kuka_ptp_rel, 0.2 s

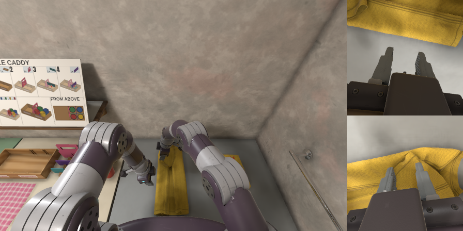R joints -25 65 16 61 20 32 -81, 522 72 855, 4 21 -98, 100 -1 3, 38. L joints -7 8 69 88 47 12 -128, 361 118 893, 7 -17 -98, -100 -1 -7, 42. Torso joints 788. Base. Camera 26 2 1668, 72 0 -70, 0 -100 0

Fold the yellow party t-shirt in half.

R: PTP_REL {A1 3.39, A2 -8.32, A3 4.14, A4 7.93, A5 2.66, A6 -2.73, A7 -6.49}
R: GRIP(39.6)
